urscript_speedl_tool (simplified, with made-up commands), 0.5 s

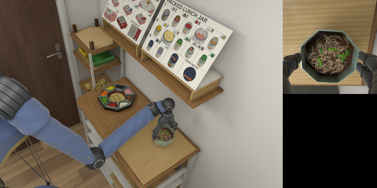R 200 1256 961, 1 100 0, 84 -1 55, 130, tips 0 -79 178, 15 74 178, -15 74 178. Base. Camera 1369, 3 69 72, 100 -4 0

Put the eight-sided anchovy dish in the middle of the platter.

speedl(in_tool([0.261, -0.029, -0.001, 0.00, 0.00, 0.00]), a=5)
rq_move(61)
set_thumb([0.000, -0.014, -0.002])
set_index([0.000, 0.011, -0.002])
set_middle([0.000, 0.011, -0.002])
set_base([0.000, 0.000, 0.000])
